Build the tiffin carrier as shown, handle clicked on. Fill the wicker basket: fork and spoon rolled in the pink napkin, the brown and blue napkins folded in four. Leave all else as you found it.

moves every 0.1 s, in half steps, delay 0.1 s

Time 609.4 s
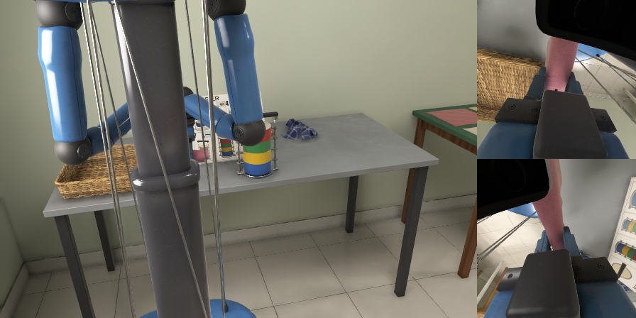C525 R447650580500600500481500598028e504604524 L416650573500600500520500402042e378605504

B508505500
B508505500
B509505500
B508506500
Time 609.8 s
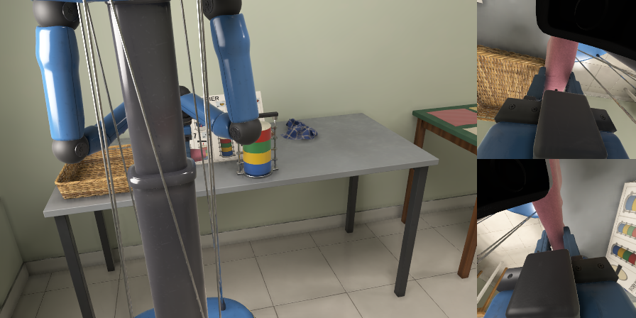C525 R445650583500600500481500598028e501604527 L413650576500600500520500402042e375605507

B508505500
B508505500
B507504500
B506504500
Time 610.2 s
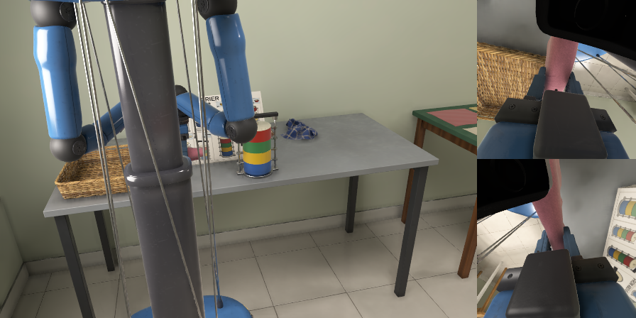C525 R441650586500600500481500598028e498604530 L410650579500600500520500402042e372605510

B505503500
B504503500
B502502500
hold
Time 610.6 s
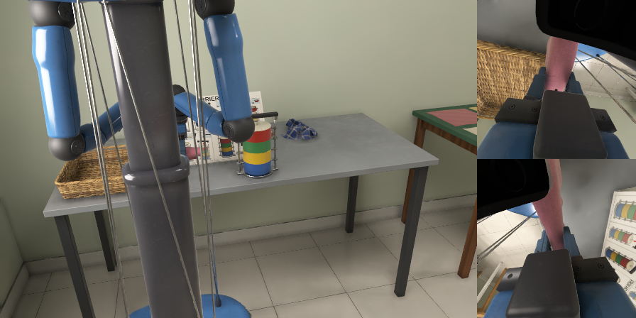C525 R440650588500600500481500598028e496604532 L408650581500600500520500402042e370605512

B501500500
B503501500
B504502500
B506504500
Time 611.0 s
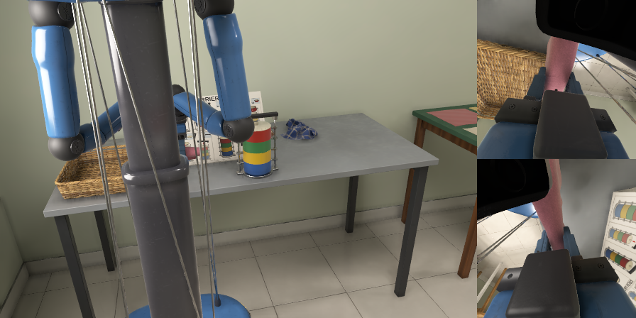C525 R440650588500600500481500598028e496604533 L408650581500600501520501402042e369605513

B507505500
B508505500
B508505500
B508505500
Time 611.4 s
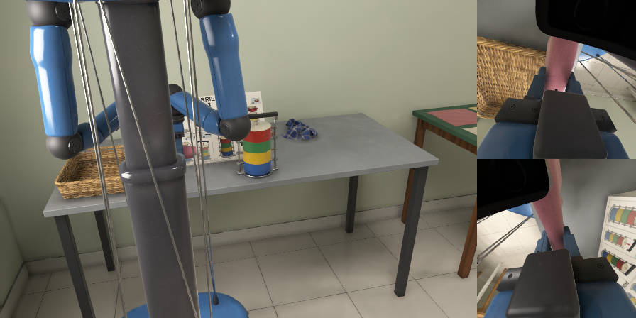C525 R437650590500600500481500598028e493604535 L405650584500600500520500402042e367605515

B507504500
B505503500
B503502500
hold
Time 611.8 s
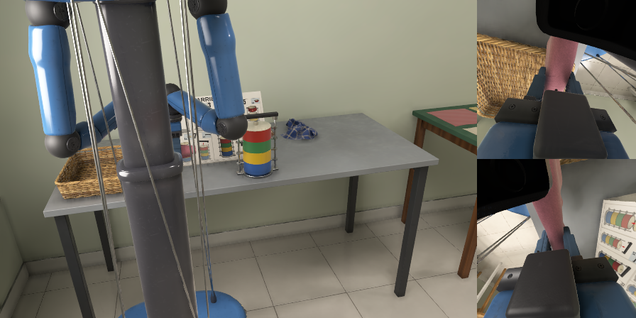C525 R435650593500600500481500598028e491604538 L403650586500600500520500402042e364605518

hold
hold
hold
hold
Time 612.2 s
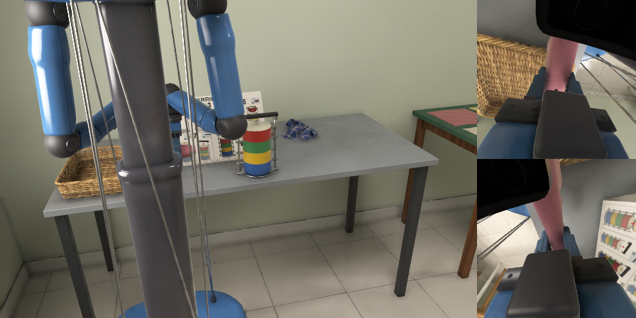C525 R434650593500600500481500598028e490604538 L403650586500600500520500402042e364605518

hold
R488500501 L488500501
R472498502 L472500502
R450498502496500500500 L450498502496500500500
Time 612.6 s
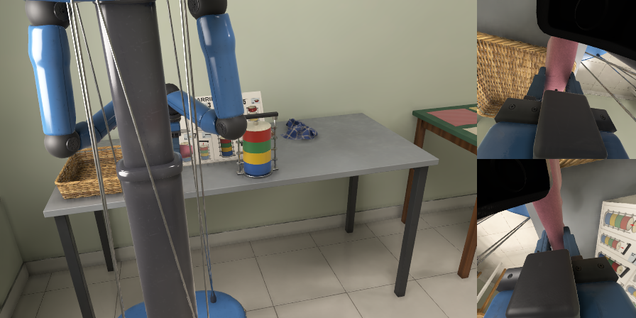C525 R433650593500600500481500598028e490604538 L401650587500600500519500402042e364605517

R430498502492500499500 L432498502492500499500
R416500501490502497497 L415500503492502499500
R410500501490502497496 L407500502492502499500
R408498496490502499508 L406500498490502499500
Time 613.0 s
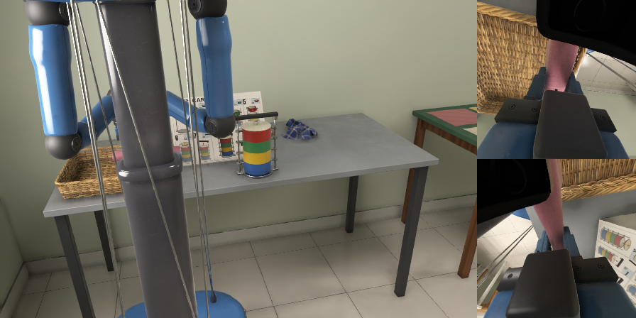C525 R417650594501600494482506598027e481606548 L385650587501600495519495402042e367604514

R408498494488504499500 L408500496486504499500
R410500491486504499500 L408502494486504499500
R411502489486502499500 L408506492488504501500
R417508487488502499500 L414512491490502501500
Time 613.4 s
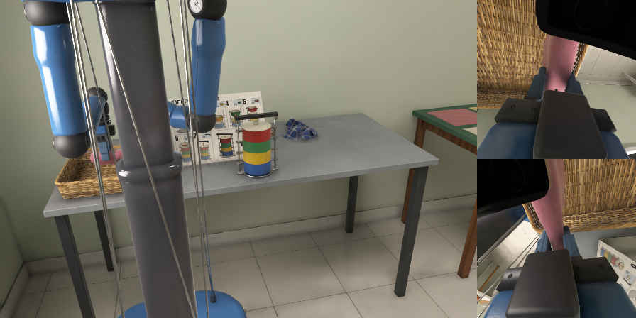C525 R399650593503599487484514598027e465605559 L368650587503599487517486402042e372605516

R425516488490502499500 L425518490490500499500
R447532490490500499500 L445530489490500499500
R469546491492500499500 L467542491490500501500
R485552493494500502500 L485550493492500501500
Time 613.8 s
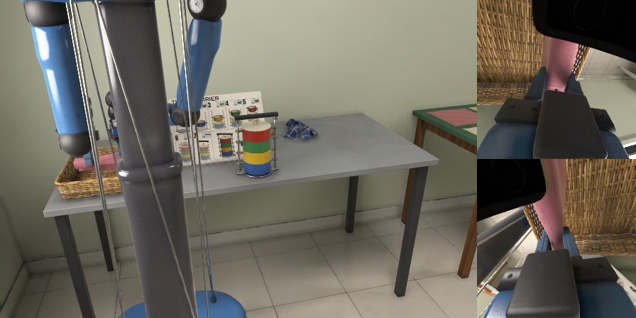C525 R382656590504597477485523596027e451601565 L351656584504598478516478404042e374605521

R494550496496500502500 L492550495494500500500
R500548498 L498548496
R500542500 L500542500
R498532506502500500500 L500534506504500502500
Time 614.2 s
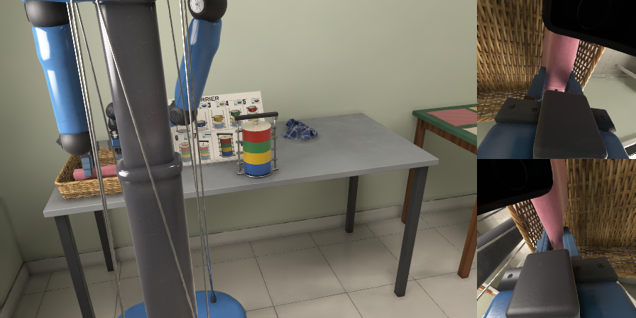C525 R381666589504597474485526595027e449600566 L349666583504597474516474405042e373606523

R497526512504500500500 L497526512
R497522518506500502500 L497522518506500500500
R496522522508500503500 L496520524510500501500
R496518524510500501500 L496518524510500503500
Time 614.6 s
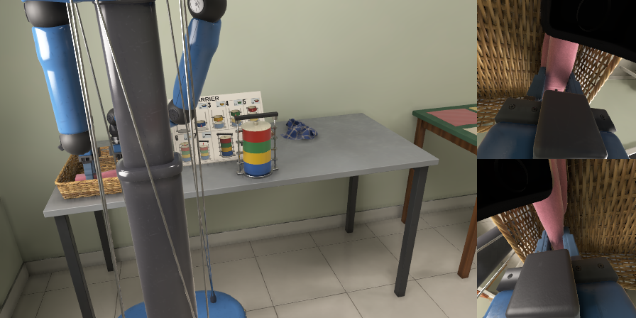C525 R380673592503597478485523596027e447599567 L349673586504597478516478404042e373606524

R496516524510500501500 L496516524510500503500
R496512524510500503500 L494512524510500501500
R494510524510500503500 L494510522510500501500
R496508520510500501500 L497510518510500501500
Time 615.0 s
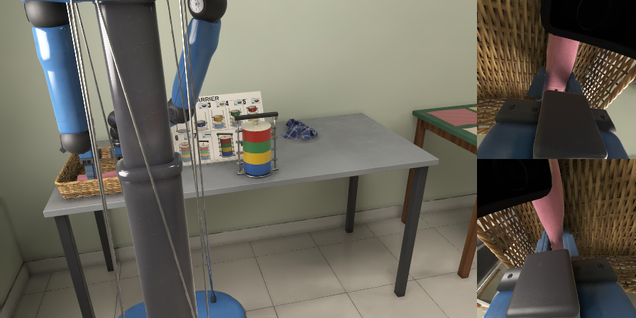C525 R379676597502599485485516598026e446599569 L347676592502599485516485402042e373606526

R497506516510500501508 L499506516508500503500
L499502508
L500500504502500500500
R500500500500500500508
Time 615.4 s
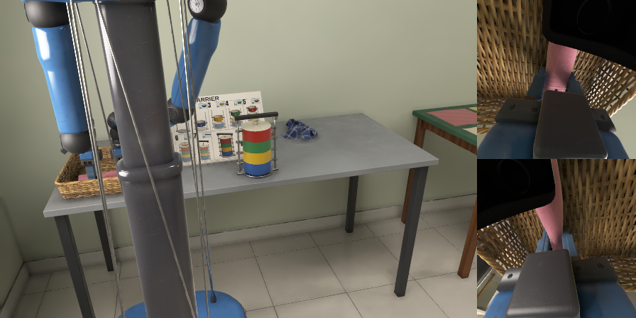C525 R379677600502599490485510598024e445599569 L347678594501599490516489402042e372606526

hold
R500500500500500500508
hold
R502500500500500500508
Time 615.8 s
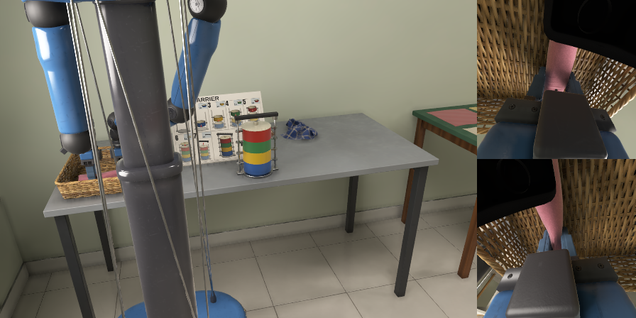C525 R379678600502599490485510598021e445599569 L347678594501599490516490402042e372606526

hold
R500498500500500500508
hold
R500500500500500500497
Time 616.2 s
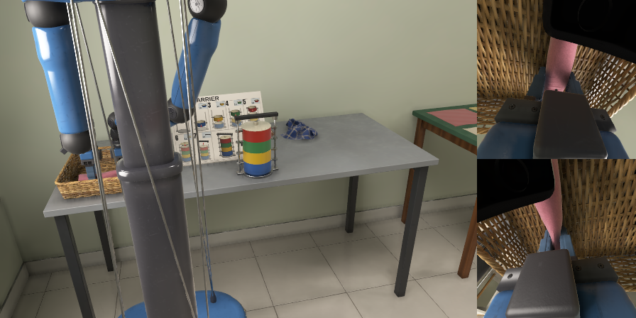C525 R379678600502599490485510598018e445599569 L347678594501599490516490402042e372606526

R500500500
R500500500500500500497
hold
hold
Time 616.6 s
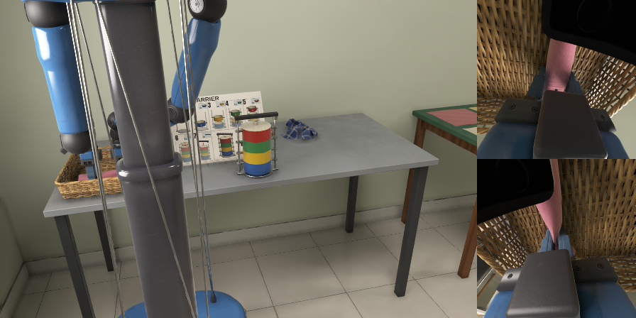C525 R379678600502599490485510598013e445599569 L347678594501599490516490402042e372606526

R500502502504500500500 L500502502504500500500
R500506504508500503500 L500504504508500501500
R500506504510500503500 L500506504510500503500
R498506504508500501500 L500504502508500503500
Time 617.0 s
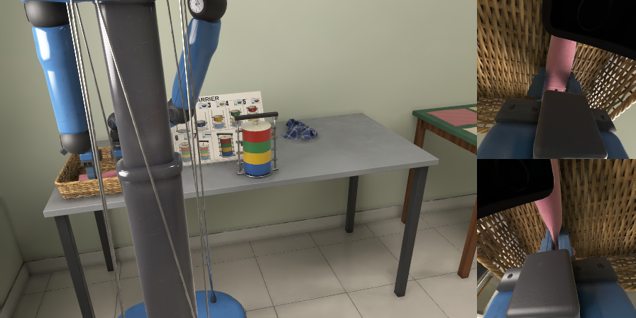C525 R379678601501600493484507599013e446599568 L347678595501600494516494402042e373606525

R500504502506500500500 L500502502
L500500502502500500500
hold
L500500500
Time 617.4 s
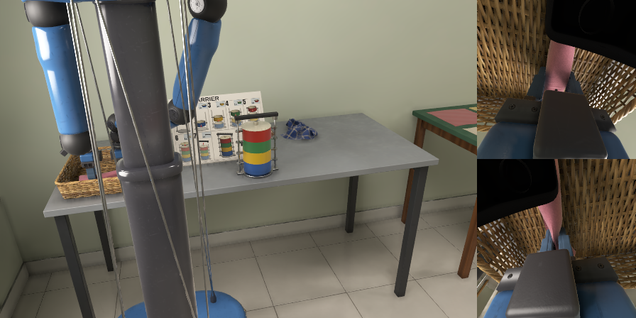C525 R379679601500600497484503599013e447599567 L347679595500600497517497401042e373606523

hold
R500502500500500500539 L500500498500500500516
hold
hold
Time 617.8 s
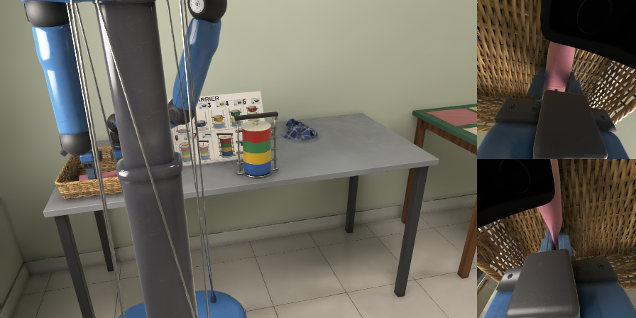C525 R378679601500600497484503599013e447599567 L347679595500600497516497401042e373606523

hold
R500502500
hold
hold
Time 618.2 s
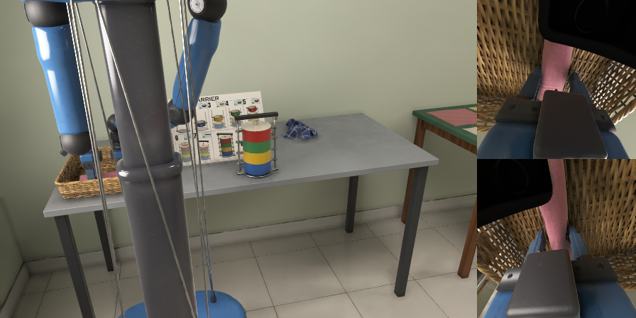C525 R378679601500600497484503599052e447599567 L347679595500600497516497401058e373606523

hold
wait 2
R500494500 L500494500
R500486500 L500486500
R502476500 L500476500
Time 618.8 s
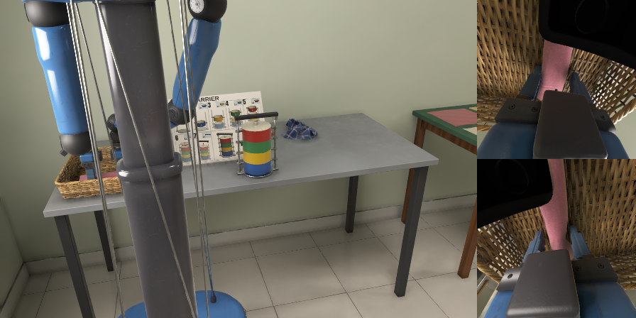C525 R378678601500600497484503599052e447599567 L347678595500600497516497401058e374606523

R502468500 L500470500
R500466500 L500468500
R500464500 L500464500
R506456500 L500456500
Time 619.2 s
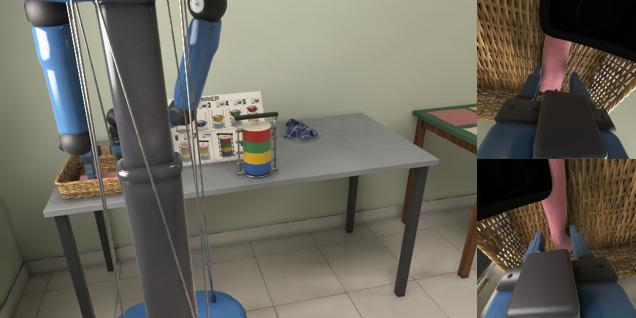C525 R379672601500600497484503599052e448600566 L347673595500600497516497401058e374605522

R514448501 L500448500
R520442504 L500440500
R520440504 L500438500
R516454501 L500452500
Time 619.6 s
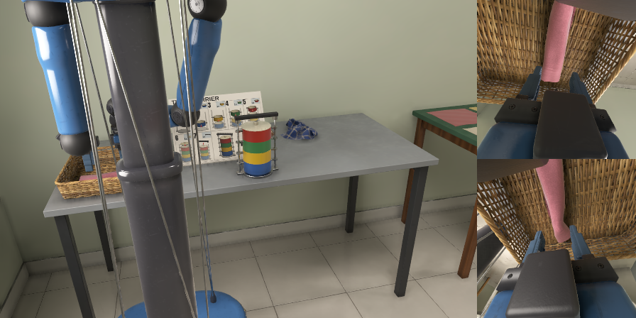C525 R381661601500600497484503599052e451601565 L347661595500600497516497401058e374605522

R510472501 L500470500
R504486502 L500486500
hold
hold
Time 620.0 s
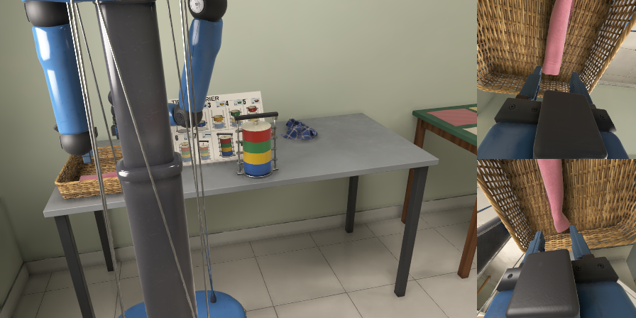C525 R384654602500600497484503599052e453602565 L347654595500600497516497401058e374605522

hold
R514498497500500500488 L514500497500500500482
R533498495 L529498494
R549496492 L543496491
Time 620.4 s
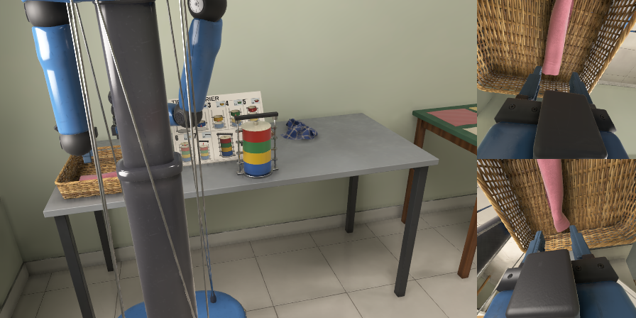C525 R385654602500600497484503599052e454602564 L348654595500600497516497401058e374605522

R563496491502498500500 L555494488502498500500
R573494488 L565494485
R577494488 L569492486
R577494488500498500500 L570494484502498498500
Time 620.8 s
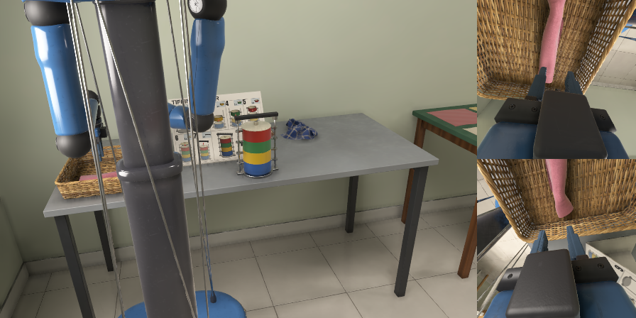C525 R398653600500600498483502599040e465605559 L359653593499600498517498402040e373605516

R577496488 L567494485
R577496488502498498500 L567494485
R579494488 L569494486
R579494488502498500500 L569494486500498498500
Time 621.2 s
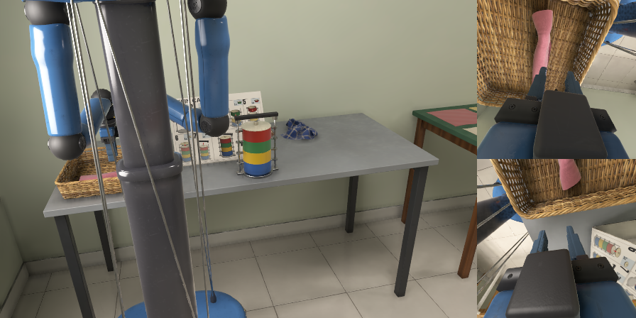C525 R415652597500600498482502598040e477606551 L374652589500600499518499402040e370604511

R577494488 L569494486
R569496490502498500500 L563494487502498498500
R559496493 L553494488
R545496494 L539496491
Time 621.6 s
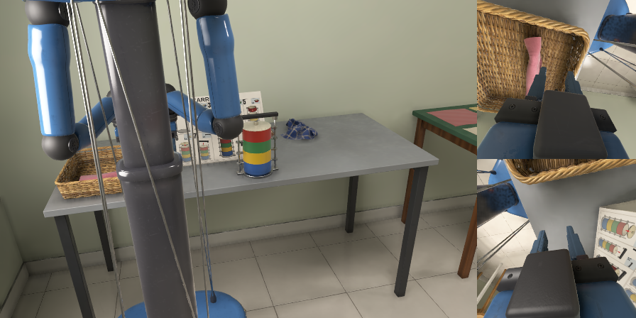C525 R430650595499600499481501598040e488604540 L388651587500600499519499402040e365604511

R531498494 L527498494
R514500497500498498500 L514500497
R504500500 L504500500500500500500
hold
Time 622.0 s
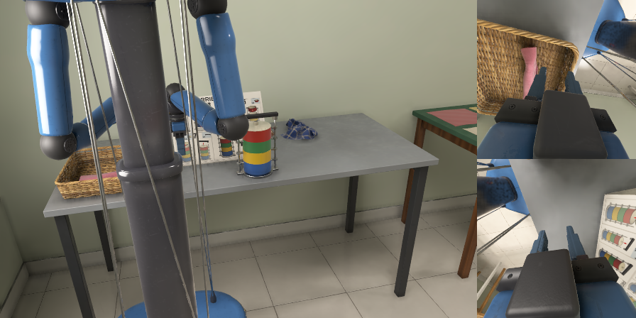C525 R438650594500600500480500598040e491603535 L396650585500600500520500402040e363604513

hold
hold
B495497500
B487492500
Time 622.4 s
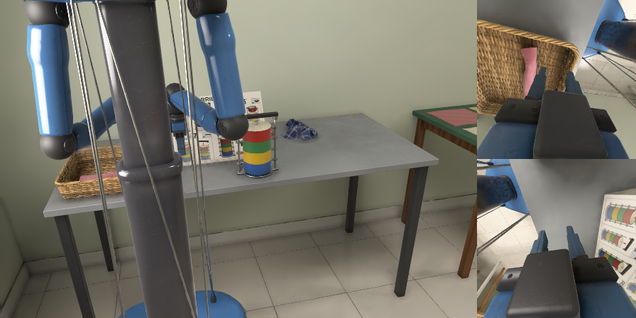C525 R438650594500600500480500598040e491603535 L396650585500600500520500402040e363604513

B478486500
B471481500
B464477500
B460475500
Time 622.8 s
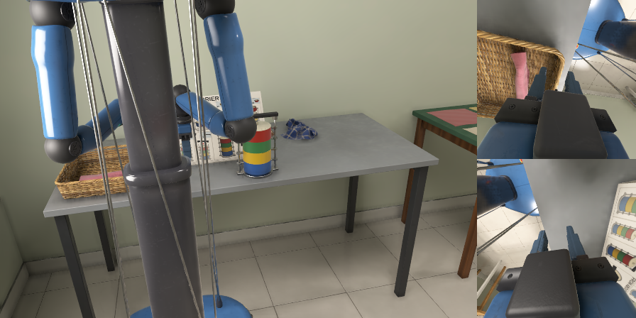C525 R446650585500600500480501598040e498603528 L404650577500600500520500402040e370604506

B458474499
B459474499
B461475500
B465478500
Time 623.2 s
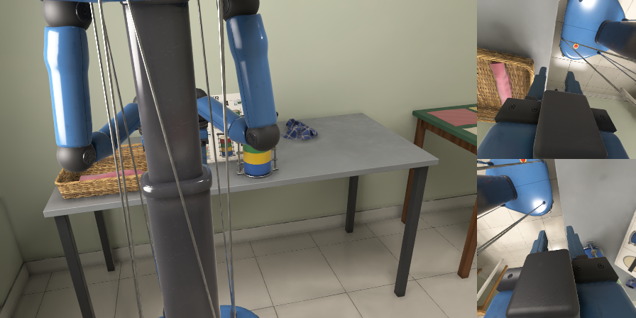C525 R462650569500600500480500598040e513603513 L419650560500600500520500402040e385604490

B470481500
B477485500
B485490500
hold
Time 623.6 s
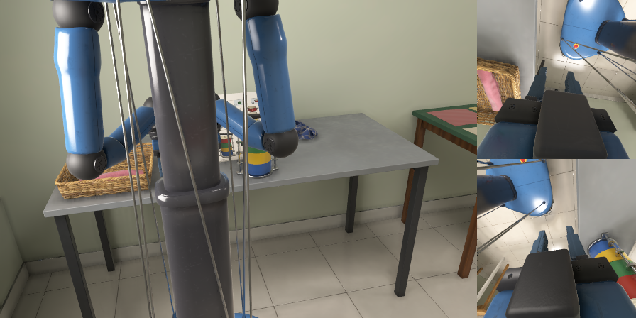C525 R472650559500600500480500598040e524603501 L429650550500600500520500402040e396604479

B499498500
B501494500
B500488500
B500482500
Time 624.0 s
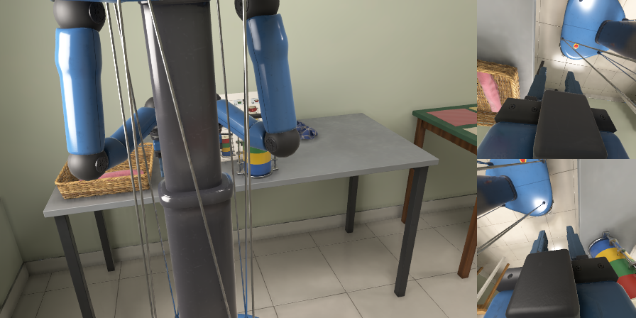C525 R473650558500600500480500598040e527603500 L430650550500600500520500402040e399604478

B499477500
B499472500
B499468500
B500464500
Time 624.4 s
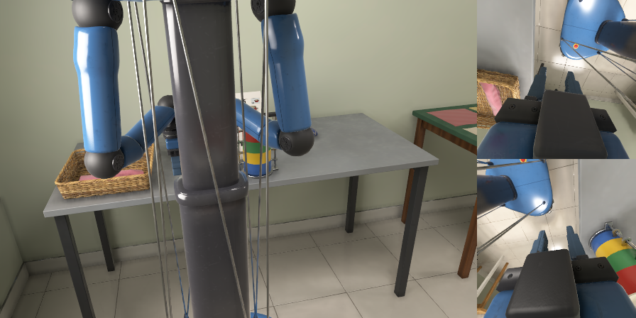C525 R485650560500600500480500598040e536603502 L442650552500600500520500402040e408604479

B500461499
B500458499
B500454500
R504498498 B500450500
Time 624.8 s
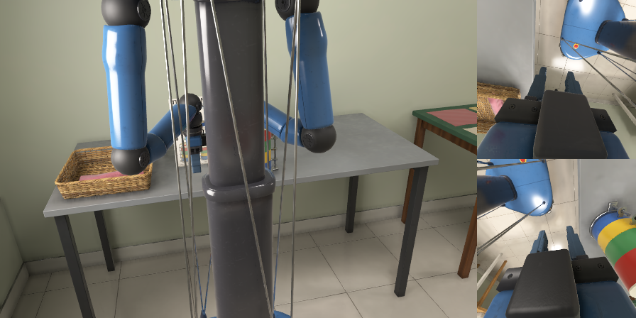C525 R502650564500600500480500598040e553603505 L459650556500600500519500402040e425604483

B500447500
B500446499
B500444499
B500443500
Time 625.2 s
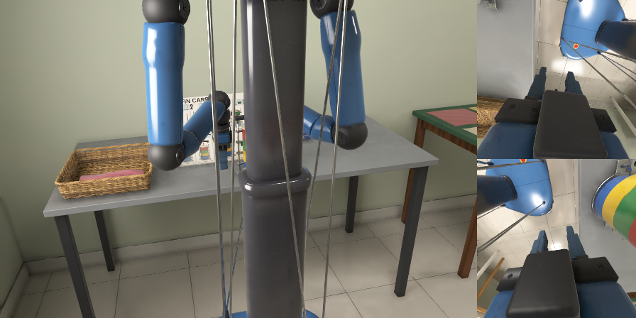C525 R522650568500600500480500598040e575603509 L480650559500600500519500402040e447604487

B500442500
B500442499
B500441499
B500442500
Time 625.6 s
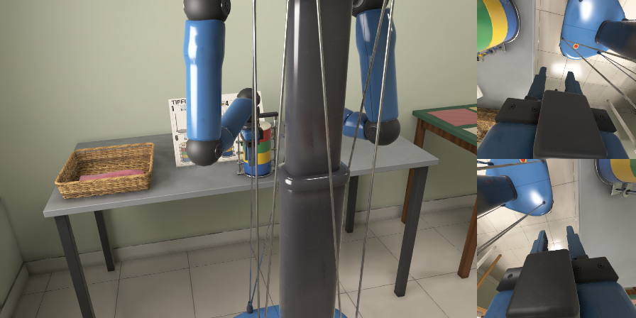C525 R551650574500600500480500598040e600603514 L508650565500600500519500402040e472604493

B500442500
B500444500
B500446500
B500449499
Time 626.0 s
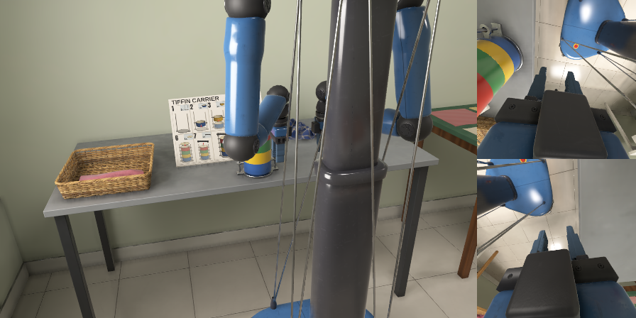C525 R576650579500600500480500598040e625603519 L533650570500600500519500402040e497604498

B500451499
B500454500
B500457500
B500461500
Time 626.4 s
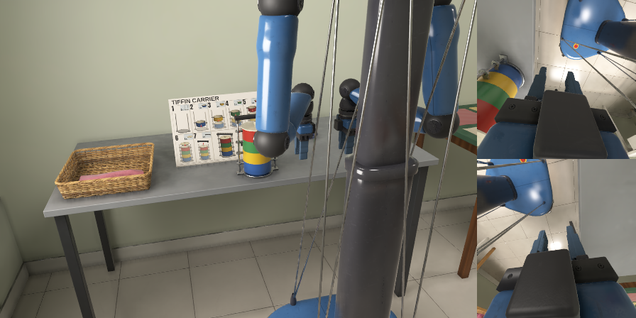C525 R596650583500600500480500598040e646603523 L553650574500600500519500402040e518604502

B500465500
B500470500
B500474499
B500479499
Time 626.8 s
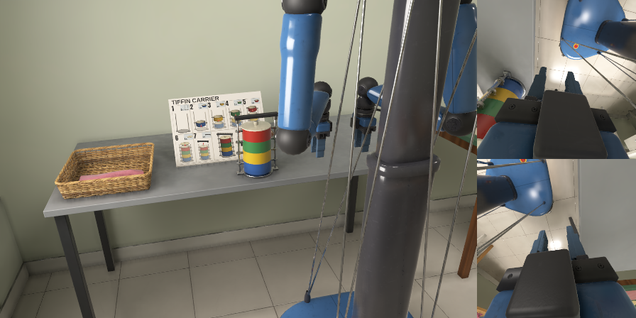C525 R611650586500600500481500598040e662603526 L568650577500600500519500402040e534604505

B500484500
B500489500
B500494500
B502497500
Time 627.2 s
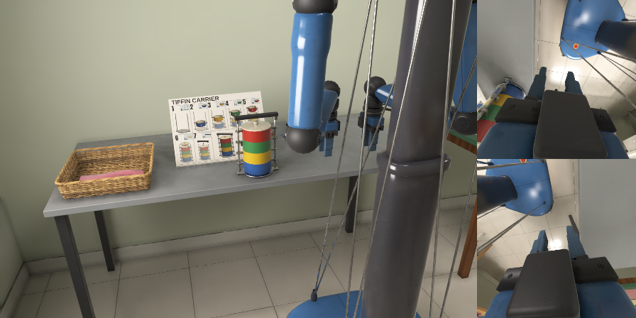C525 R617650587500600500481500598040e669603528 L574650578500600500519500402040e541604507

B506497500
B513495500
B521492500
B528489500
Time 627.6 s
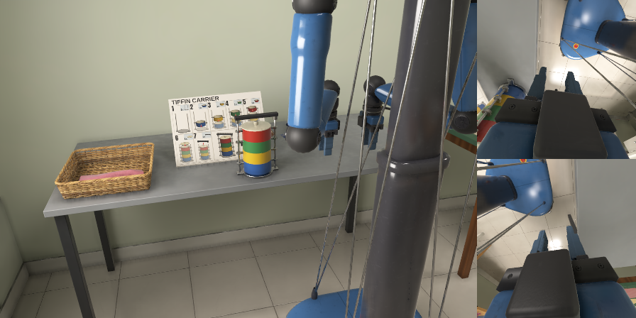C525 R618649590500600500481500598040e670603531 L575650581500600500519500402040e542604509

B534486500
B537485501
B539484501
B539484500
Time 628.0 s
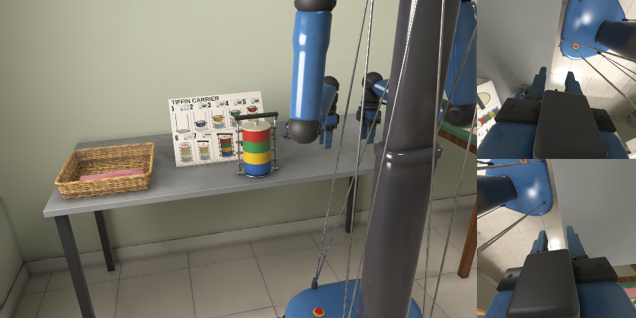C525 R621650607500600500480500598040e673603546 L578650599500600500519500402040e545604524

B538484500
B536486500
B533487500
B528489500
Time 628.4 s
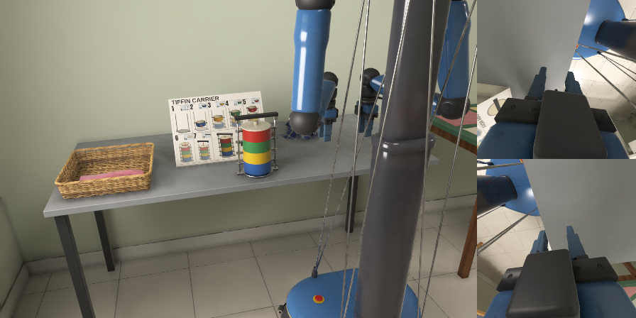C525 R624650624500600500481500598040e677603564 L581650616500600500519500402040e548604542

B522491500
B515494500
B507497500
hold
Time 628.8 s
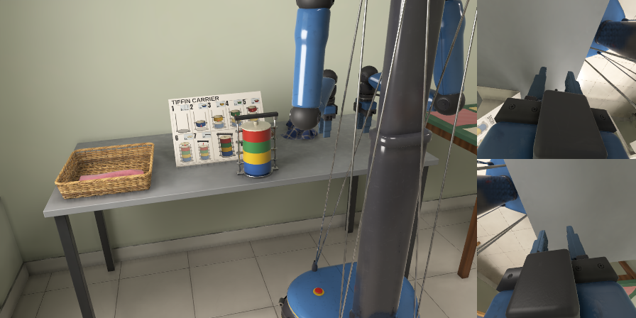C525 R626650634500600499481501598040e678603574 L583650626500600500519500402040e550604553

hold
hold
hold
hold
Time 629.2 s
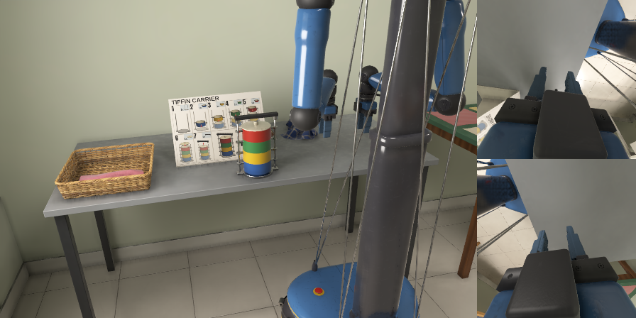C525 R626650633500600500481500598040e679603575 L583650624500600500519500402040e551604553

hold
hold
hold
hold
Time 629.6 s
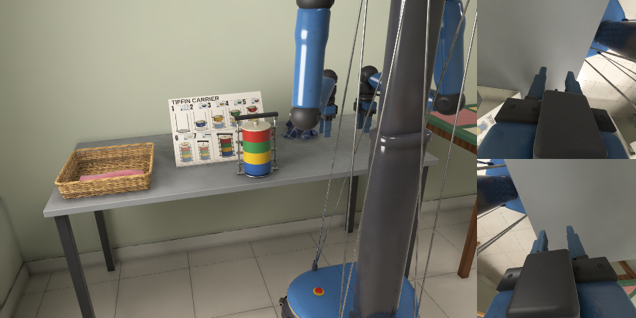C525 R626650634500600500481500598040e679603575 L583650625500600500519500402040e551604553

R497500510500498500504 L495502512500506502504
R496502522500494498500 L490504529502514502500
R495504536502492496500 L486506547502520504500
R493506546502490496500 L482508559504526506500
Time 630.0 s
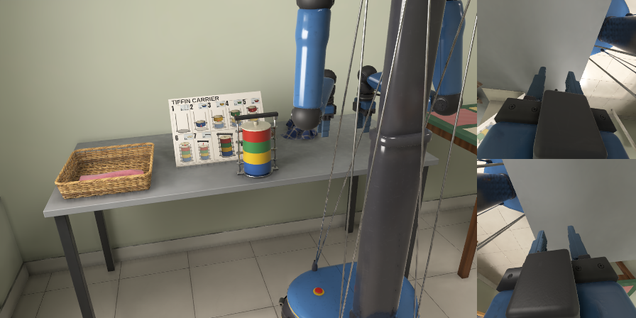C525 R626650636501600500478500597044e677604576 L582650629499600501512501401044e552604555

R492506552502488496500 L479508567504530506500
R490504551502488496500 L479508571504532506500
R490504551502488496500 L477508572504532506500
R492506554502486496500 L477508570506532506500
